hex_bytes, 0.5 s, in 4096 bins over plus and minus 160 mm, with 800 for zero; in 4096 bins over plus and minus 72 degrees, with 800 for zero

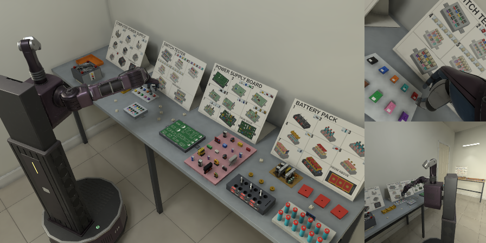R -252 1158 1723, 0 100 0, 73 1 68, 13, tips 12 21 105, 13 57 105, 5 36 62, -8 34 56, -18 33 50. Base. Camera 1210, -4 64 77, 100 6 0

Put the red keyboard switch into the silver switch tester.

802801846800800800D84800800800800800800800800800800800800800800800800800800
